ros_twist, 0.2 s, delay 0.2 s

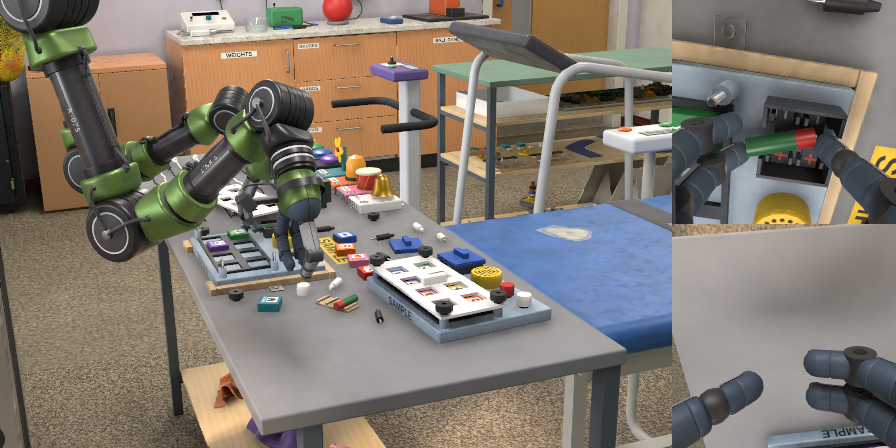R 377 -546 931, 0 1 -100, -4 100 1, 24, tips 0 -21 129, 12 20 131, -12 20 131. L 452 -21 850, -4 0 -100, 100 7 -4, 46, tips 0 30 149, 12 -36 147, -12 -31 150. Base. Camera 69 -1721 1387, 28 91 -30, 95 -30 -3

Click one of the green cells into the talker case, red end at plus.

right_twist: {linear: {x: 0.000, y: 0.000, z: 0.000}, angular: {x: 0.00, y: 0.00, z: 0.00}}
right_gripper: {position: 0.025}
right_thumb: {thumb_x: 0.000, thumb_y: 0.000, thumb_z: 0.000}
right_index: {index_x: 0.000, index_y: 0.000, index_z: 0.000}
right_middle: {middle_x: 0.000, middle_y: 0.000, middle_z: 0.000}
left_twist: {linear: {x: -0.001, y: 0.002, z: 0.028}, angular: {x: 0.00, y: 0.00, z: 0.00}}
left_gripper: {position: 0.033}
left_thumb: {thumb_x: 0.000, thumb_y: 0.000, thumb_z: 0.000}
left_index: {index_x: 0.000, index_y: 0.000, index_z: 0.000}
left_middle: {middle_x: 0.000, middle_y: 0.000, middle_z: 0.000}
cmd_vel: {linear: {x: 0.000, y: 0.000}, angular: {z: 0.00}}
